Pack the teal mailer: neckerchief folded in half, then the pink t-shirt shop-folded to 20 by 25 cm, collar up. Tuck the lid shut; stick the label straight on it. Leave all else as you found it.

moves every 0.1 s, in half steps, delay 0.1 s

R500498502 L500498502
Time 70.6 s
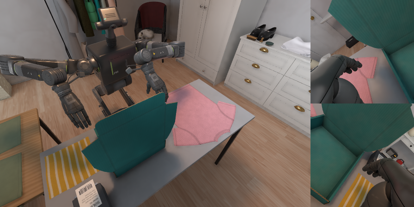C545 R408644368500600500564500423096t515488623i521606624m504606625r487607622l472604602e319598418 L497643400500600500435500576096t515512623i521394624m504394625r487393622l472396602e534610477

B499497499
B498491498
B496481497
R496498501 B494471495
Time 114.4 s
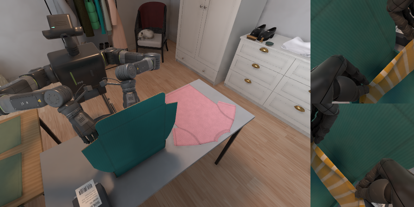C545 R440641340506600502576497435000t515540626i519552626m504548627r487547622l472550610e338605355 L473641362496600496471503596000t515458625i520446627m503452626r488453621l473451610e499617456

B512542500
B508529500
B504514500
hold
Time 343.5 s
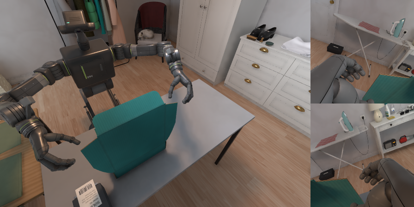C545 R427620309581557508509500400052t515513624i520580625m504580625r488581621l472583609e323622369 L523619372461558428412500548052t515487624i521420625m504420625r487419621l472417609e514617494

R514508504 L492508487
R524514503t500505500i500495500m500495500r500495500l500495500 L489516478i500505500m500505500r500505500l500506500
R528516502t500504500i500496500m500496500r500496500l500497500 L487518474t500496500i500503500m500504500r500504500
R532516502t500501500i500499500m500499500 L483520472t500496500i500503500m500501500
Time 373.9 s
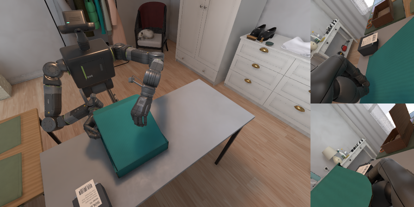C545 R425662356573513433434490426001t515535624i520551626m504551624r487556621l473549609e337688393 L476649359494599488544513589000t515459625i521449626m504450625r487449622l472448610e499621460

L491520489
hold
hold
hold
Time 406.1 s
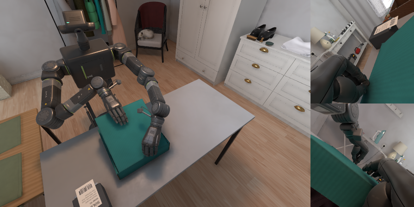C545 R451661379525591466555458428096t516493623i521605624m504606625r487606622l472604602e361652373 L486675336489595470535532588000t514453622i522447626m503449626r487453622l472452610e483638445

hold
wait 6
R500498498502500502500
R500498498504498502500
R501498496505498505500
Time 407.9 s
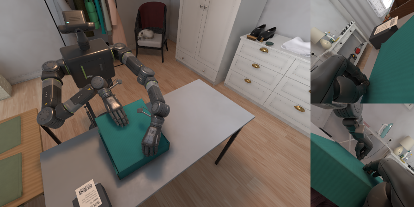C545 R451662379520595475558468425096t515492623i521607624m504607625r487606622l472604602e362651373 L486675336489595470535532588000t514453622i522447626m503449626r487453622l472452610e483638445

R498516504
R498516504504500502500
R498514504
R498514504e494502499
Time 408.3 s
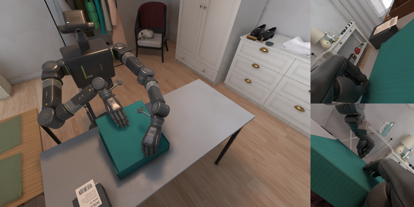C545 R451665379518595476558470424096t515492623i521607624m504607625r487606622l472604602e362652374 L486675336489595470535532588000t513453622i522447626m503449626r487453622l472452610e483638445

R498512504 Lt502498500i498507498r500496500l500496500
R498512504500500500500 Lt502497499
R498512504 Lt503496499i499508497m501504498
R498510504498500500500 Lt503495499
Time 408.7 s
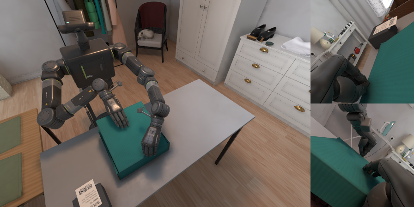C545 R450667380519595476558469424096t515493623i521607624m504607625r487606622l472604602e361653374 L486675336489595471535531588000t513452622i521447626m503448626r487449622l472448610e483638445

R498506502 Li499509497
L498512504
Lt503497499i498508497
Lt503499500i499507497m500504498
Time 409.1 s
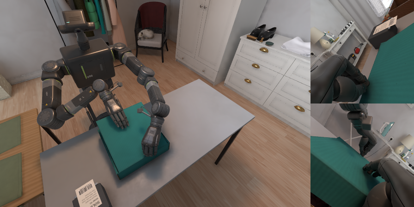C545 R450668380519595474558468425096t515493623i521607624m504607625r487606622l472604602e361654374 L486675336489595471535531588000t513452622i521448626m504448626r487449622l472448610e483638445

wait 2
R500502500
R500504500502500502500 Lt503499500i499505498
R500508500504500502500
R500510500506500503500
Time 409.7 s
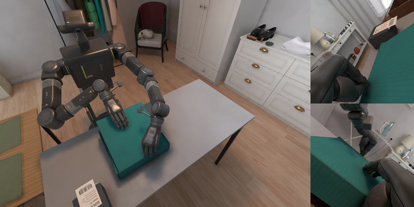C545 R450668380518595475558469425096t515492623i521607624m504607625r487606622l472604602e361654374 L486675336489595471535531588000t513452622i521449626m503448626r487449622l472448610e483638445

R500510500506500503500
R500510500506500503500
R500508500505500505500
R500508500505500505500
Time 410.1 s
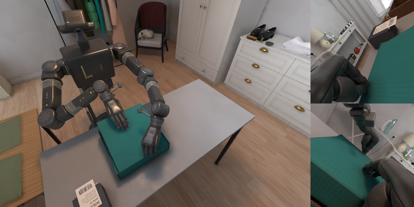C545 R450671381517596478558472424096t515492623i521606624m504607625r487606622l472604602e360655374 L485675336489595471535531588000t512452622i521449626m503448626r487449622l472448610e483638445

R500504500 L500512502
R500504500504500502500
hold
hold
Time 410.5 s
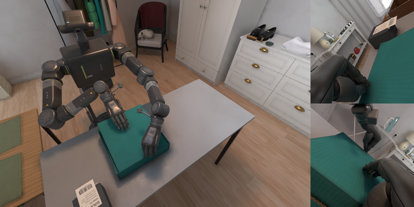C545 R450671381515597480559475423096t515492623i521606624m504607625r487606622l472604602e361655374 L485675336489595471535531588000t513452622i521449626m503448626r487449622l472448610e482638445

hold
hold
R500500500504500501500t500501500
R500500500504500502500t500499500i500501500m500501500
R500502500506500503500t500499500
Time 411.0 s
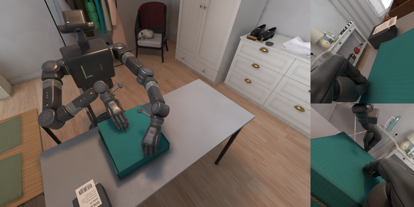C545 R450672381515597481559476423096t515491623i521607624m504607625r487606622l472604602e361655374 L485675336489595471535531588000t513452622i521449626m503448626r487449622l472448610e482638445

R500502500505500505500t500499500i500502499 Lt503499499i500505498m501503498
R500502502507500505500t500499500i500503499 Lt502499499i500504498
R500502502507500505500t500497500 Lt502500499
R500504502509500507500t500495499i500502499m500499500 Lt502495498i499505498m500504498
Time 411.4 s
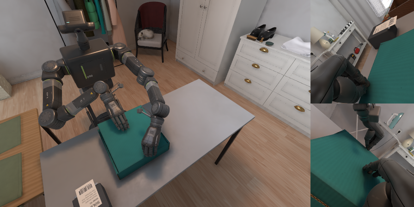C545 R449672381512598485559480422096t515489623i521608623m504608624r487606622l472604602e361655375 L486676336489595471535531588000t513453622i522450626m504448626r487449622l472448610e482638445

R500506502511500507500t500498500i500499501m500498501
R500504502511500507500i500498501 L499512504t503494499i499505498
R500504502511500507500t501502501i500498501m500497501 Li499505498
R500504502511500509500 Li498506498
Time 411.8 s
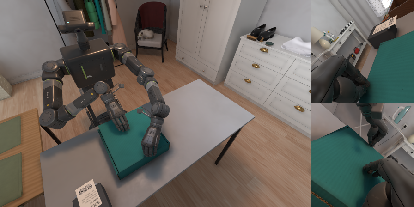C545 R449673382507599492560489421096t515487623i521607624m504609625r487606622l472604602e363655375 L485676336489595471535531588000t513453622i522450625m503449626r487449622l472448610e483639445

R500506500511500509500i500499500m500496501 Lt503497499i499505498
R498506500509500507500 Lt503498500i499504498m501503499
R498508500509500507500m500495501 Lt503496498i499506497m501504498
R500508500509500505500 Lt503497500i499505498m501503499
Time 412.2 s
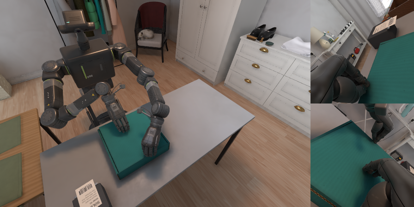C545 R449674382502600498561497420096t515488623i521606624m504608625r487606622l472604602e364654375 L485676336489595471535531588000t513453622i522450625m503449626r487449622l472448610e483639445

R500508500507500505500
R500506500505500505500m500495501 Lt503495499i499505498
Lt503499500i499503499
R500502500504500502500 Lt503500500m501502499
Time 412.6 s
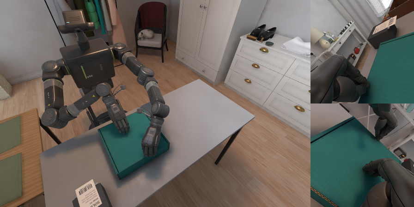C545 R449676382499600502561502420096t515488623i521606624m504606625r487606622l472604602e365655375 L485676336489595471535531588000t513453623i521450626m503449626r487449622l472448610e483639445

L499512504t503499500m501503499
Lt503497499i499505498m501503498
Lt503496499
Li499506498m500504498
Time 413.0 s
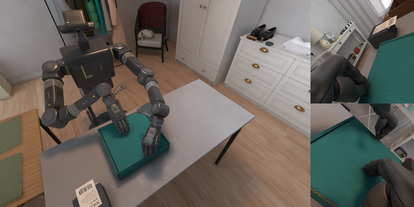C545 R449676382499600502561502421096t515488623i521606624m504606625r487606622l472604602e365654375 L485676336489595471535531588000t513453622i521449626m504448626r487449622l472448610e483639445

Lt503495499
Rm500497501 L500512502
R498504502 Lt503496499
Lt503498499i499505498
R500506502
R500506500
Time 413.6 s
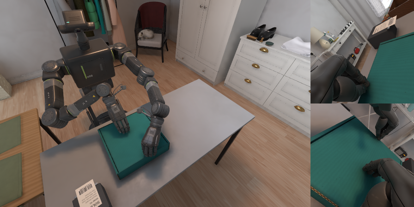C545 R449676382499600502561502421096t515488623i521606624m504606625r487606622l472604602e365655376 L485676336489595471535531588000t512453622i521449626m504448626r487449622l472448610e483639445

Lt503496499i499506498
Lt504495498
R498506502
hold
Lt504493498i500507497
hold
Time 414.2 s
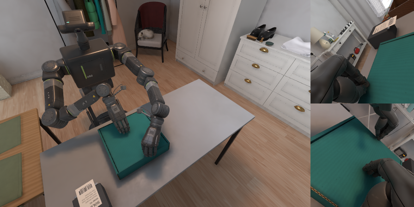C545 R449676382499600502561502421096t515488623i521606624m504606625r487606622l472604602e365655376 L485676336489595471535531588000t512453622i521449626m504449625r487449622l472448610e482639445

hold
R498494500t500501500i500497501r500499500l500499500 L499510504t503497500i499503499
R496482498t500506501i500488501m500492500r500493500l500495503e501484494 L499506504t503498500m501503499
R495468493t500511501i500483501m500488500r500488500l500492504 L499502504t503499500i499502499
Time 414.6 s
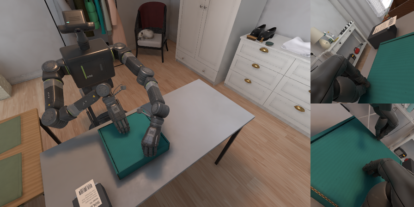C545 R449676382499600502561503421096t515489623i521604624m504605626r487606622l472603603e365654375 L485676336489595471535531588000t512453622i522450625m504448626r487449622l472448610e483639445

R491460491500500500500t500515501i500486501m500489500r500488500 L499498504
R487462488495500495500t500513500i500488500m500488500r500488500l501493503 L499492504
R482466486489500491500t499512500i500487500m500488500r500488500l500494503 L499488506
R473468476483500488500t500513500i500489500m500488500r500488500l500490503 L497482506
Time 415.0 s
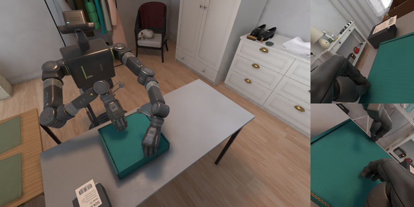C545 R447669379500600500561500421067t515505624i521585625m504589626r487590622l472595607e363651373 L486675336489595472535530589000t513454623i522450625m504448626r487449622l472448610e484638445

R466468467480500485500t500513500i500488500m500488500r500488500l500486502 L497480508t503498500
R457470458478500483500t500511500i500495500m500488500r500488500 L497482508
R450474449478498483500t500509500i500495500m500495500r500493500l500494499 L499484508t503498500
R443478442476498481500t500502500i500497500m500494500r500495500l500493499 L501484510t503499500i499502500
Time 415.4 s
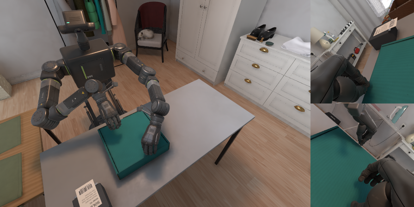C545 R441663372511599487560483422039t515519624i521573625m504574626r487575622l473580610e350650371 L485672337489595472535531588000t513455623i522450625m504448626r487449622l472448610e485637447

R439482438474500481500t500502500r500497500l500497500e396504497 L501484510m500502499
R440488436472500480500t500502500i500498500m500498500r500497500l500495500e393504505 L500484512
R444496434474500481500t501513498i500493499m500497499e394508513 L500484514t502501500i500502499
R444504430474502481500t500501500i500499500m500499500e397514521 L502484516t502502500m500502499
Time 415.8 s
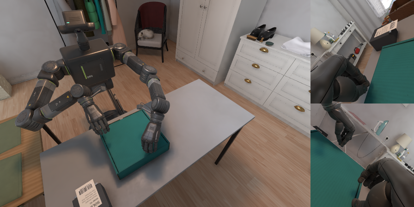C545 R430660358523592470557462427032t515523624i521569625m504571626r487571622l473574610e329651371 L486669338489595472535530589000t513454623i521448626m504448626r487449622l472448610e488636449

R445508428474504481500t500499500i500502500e402512526 L502484518
R445512426476504481500 L506484519t501501500
R447516425476504481500i500502500 L505486521
R453522424476504483500 L507486521
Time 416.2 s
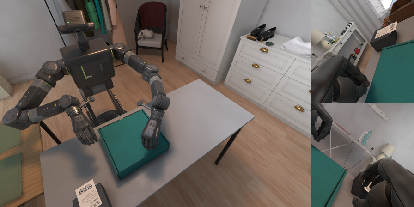C545 R419661343534582454549443434031t515524624i521570625m504570626r487570622l473573609e311653377 L487667341489595472535530589000t513454622i522449626m504448626r487449622l472448610e492636452

R461524428476504483500 L505488523t501501500
R468524433478502483500 L507490523i500502500m500501499
R477524441478502483500 L507490523
R487526444480502485500 L507490523t501501500i500501500
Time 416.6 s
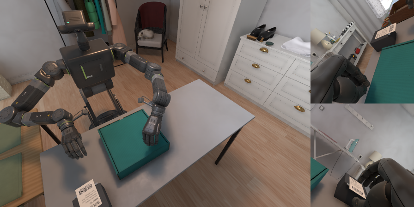C545 R412666328542570442540428443031t515524624i521570625m504570626r487570622l473573609e303657383 L488665345489595472535530589000t513455622i522449626m504448626r487449622l472448610e496636456

R496528449483502488500e511534511 L507492523t501501500
R502528452485502490500e519536506 L507494521
R508530457487502490500e525540507 L506494519
R511530461489502493500 L504496517
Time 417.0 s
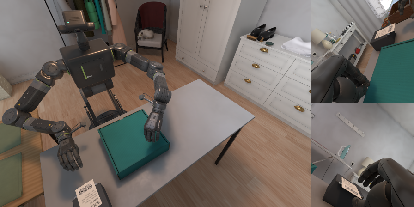C545 R411671317547559434534419452031t515524624i521570625m504570626r487570622l473573609e305665385 L489663349489595472535530589000t513455622i522449626m504449626r487449622l472448610e499637460

R510524467489502493500 L504494517
R509520473491500495500 L504496515
R508518481493500495500 L504496513
R505508489 L501498508
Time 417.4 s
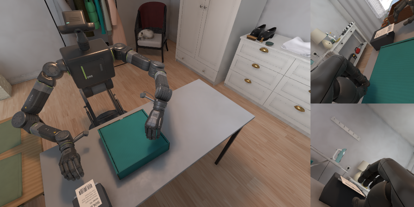C545 R413677310549552430530415457031t515524624i521570625m504570626r487570622l473573609e311672387 L490663352489595472535530589000t513455622i522449626m504449626r487449622l472448610e500637462

hold
Lt501501500
Li500501500
hold
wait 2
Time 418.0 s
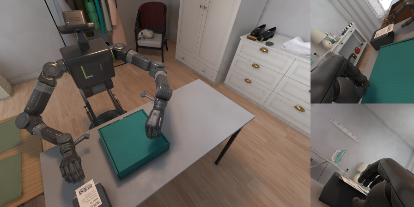C545 R413678309549551430529414458031t515524624i521570625m504570626r487570622l473573609e311673387 L490663352489595472535530589000t513456622i522449626m504449626r487449622l472448610e501637463

R501498504
hold
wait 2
R502498496t500502500i500498500m500497500r500497500l500498500
R507498493t500504500i500496500m500495500r500495500l500496500 Lm500501499
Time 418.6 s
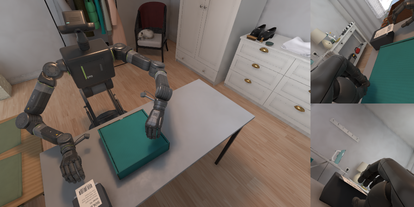C545 R414678309549551430529414458031t515524624i521570625m504570626r487570622l473573609e312673387 L490663352489595472535530589000t513456622i522449626m504449626r487449622l472448610e501637463

R510498487498500500500t500504500i500496500l500496500
R512498483496500498500t500501500i500499500m500499500l500496500
R515498478496500498500t500508498i500496499m500497499 Lt500501500m500501500
R515498478496500498500t500501500i500499500m500499500
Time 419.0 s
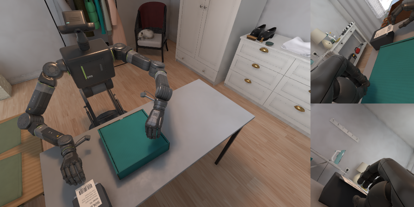C545 R416678306550550429528413459023t515527624i521566625m504565626r487565622l473568610e316675387 L490663352489595472535530589000t513456622i522449626m504449625r487449622l472448610e501637463

R515498478496500498500t500504499i500498499m500498499
R512500481t501511497i500494499m500497499
R512500485498500500500t500500501i500500501m500500499
R507498489498500500500t500504499i500498500m500499500
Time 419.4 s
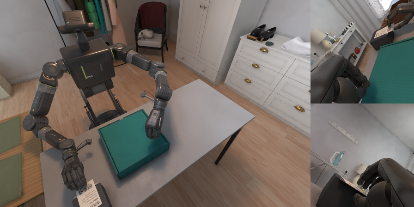C545 R419678301550548428527412461011t516536622i521561624m504562624r487565622l473567610e321677386 L490663352489595472535530589000t513456622i522449626m503449626r487449622l472448610e501637463

R505498495t499492502i500503501m500503501
Rm500502501
hold
Ri500501500 Lm500501499
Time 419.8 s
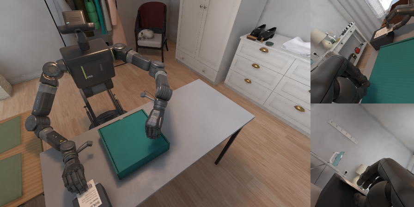C545 R419679300550547428527412461019t515530624i521564625m504564625r487565622l473567610e322677386 L490663352489595472535530589000t513456622i522449626m503449626r487449622l472448610e501637463

hold
Rt500504500i500495500m500495500r500495500l500495500
hold
Rt500504500i500495500m500495500r500494500l500494500 Lm501501500
Rt500504500i500495500m500495500r500494500l500494500
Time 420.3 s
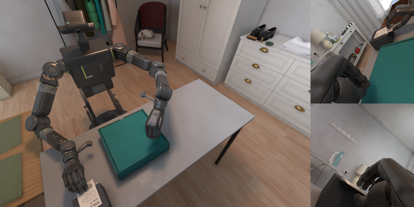C545 R419679300550547428527412461012t515533624i521559625m504560625r487560622l473562610e322677386 L490663352489595472535530589000t513456622i522449626m504449625r487449622l472448610e501637463

Ri500495500m500495500r500494500l500494500 Lt501500501
Rt500504500i500495500m500495500r500494500l500494500
Rt500504500i500494500m500495500r500494500l500494500
Rt500504500m500495500
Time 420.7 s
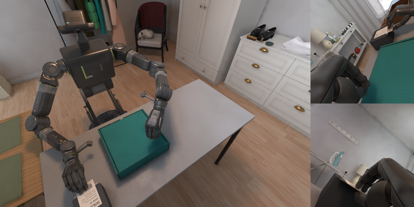C545 R419679300550547428527412461003t515537624i521554626m504555626r487553622l473555610e322677386 L490663352489595472535530589000t513456622i522449626m504449626r487449622l472448610e501637463

Rt500502500i500499499m500500499
Rt501504499i500497499m500499499r500496499l500496500
Rt501509497i499495498m500498498r501498499
Rt501510496i499493497r501498499
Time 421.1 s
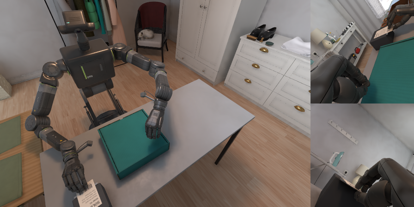C545 R419678300550547428527412461001t515538624i521554626m504554625r487551622l473550610e322677386 L490663352489595472535530589000t513456622i522449626m504449626r487449622l472448610e501637463

Rt501510496i499492497m500496498r501497499
Rt501508497r500497499
R500500502500500500500m500496499
hold
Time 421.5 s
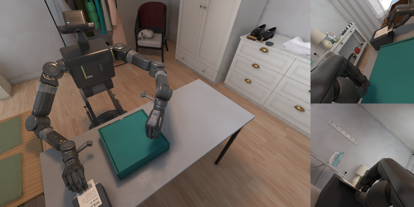C545 R420678300550547427527412462000t515539623i521553626m504553625r487551622l473549610e322677386 L490663352489595472535530589000t513456622i522449626m504449626r487449622l472448610e501637463

hold
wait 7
R500500502e499494496 Lm500501499
R499498504
R498494504
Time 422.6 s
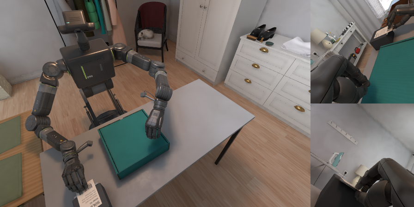C545 R420678300550547427527412462000t515539624i521553626m504553625r487551622l473549610e322676386 L490663352489595472535530589000t513456622i522449626m504449626r487449622l472448610e501637463

R497490506
R497488508
R495486509
R495484511t500508498r501497498
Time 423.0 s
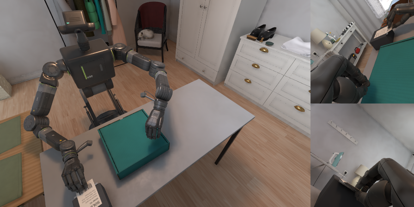C545 R419677300550547427527412461000t515539623i521552625m504552625r487550622l473549610e321675385 L490663352489595472535530589000t513456622i522449626m504449626r487449622l472448610e501637463

R495484509 Lt500501500
R497486508
R497488506r501500500
R497486508
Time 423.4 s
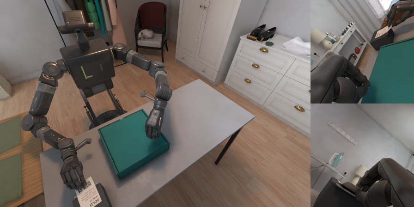C545 R418674301550547428527412461000t515540624i521551625m504552625r488549621l473549610e319674385 L490663352489595472535530589000t513456622i522449626m504449626r487449622l472448610e501637463

R497486508
R495486509
R495490505
R498492504
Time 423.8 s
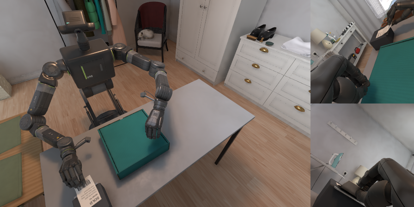C545 R418672302550547428527412461000t515540624i521551625m504552625r489549621l473549610e318673385 L490663352489595472535530589000t513456622i522449626m504449625r487449622l472448610e501637463

hold
hold
hold
R499482504
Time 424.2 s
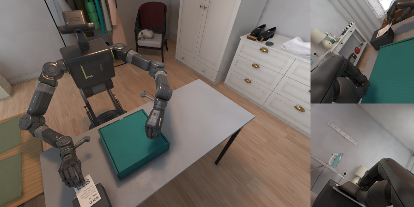C545 R418672302550547428527412461000t515540624i521551625m504552625r489549621l473549610e318673385 L490663352489595472535530589000t513456622i522449626m504449625r487449622l472448610e501637463

R497468506
R497456508
R498456512
R498452512
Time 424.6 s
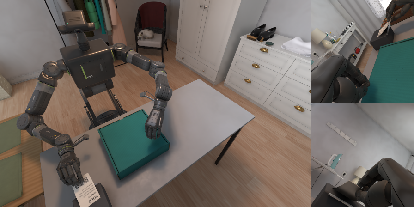C545 R417666303550547428527412461000t515540624i521551625m504552625r489549621l473549610e316669383 L490663352489595472535530589000t513456622i522449626m504449625r487449622l472448610e501637463

R498450514e490470487
R498454516e489470489
R499460520e493476491 Lm500502499
R507466527e497484494
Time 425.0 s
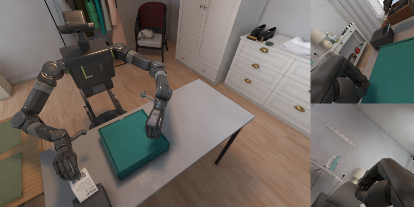C545 R417658306550547428527412461000t515540624i521551625m504552625r489549621l473549610e313664381 L490663352489595472535530589000t513456622i522449626m504449625r487449622l472448610e501637463

R514472536e503490492
R524472547500502500500e511494491
R533472557 Li500502499
R544474568
